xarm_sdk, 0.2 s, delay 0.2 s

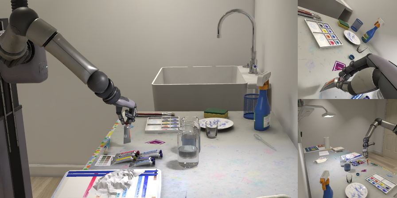R 512 -238 863, -6 22 -97, 87 48 5, 8, tips 13 28 105, 20 47 106, 6 49 106, -8 36 48. Camera 780 -1536 1265, -14 96 -24, 99 13 -4
arm.set_servo_cartesian([512.2, -237.9, 863.0, 176.8, -13.0, 119.6])
arm.set_gripper_position(83)
arm.move_thumb(12.6, 27.6, 105.2)
arm.move_index(19.8, 46.8, 105.8)
arm.move_middle(5.6, 49.3, 105.6)
arm.move_ring(-8.3, 35.7, 48.4)

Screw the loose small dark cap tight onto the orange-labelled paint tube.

arm.set_servo_cartesian([493.0, -197.2, 864.6, 180.1, -0.3, 157.8])
arm.set_gripper_position(0)
arm.move_thumb(13.4, 37.9, 102.3)
arm.move_index(18.9, 41.7, 104.1)
arm.move_middle(5.1, 44.4, 103.6)
arm.move_ring(-8.2, 35.8, 48.5)
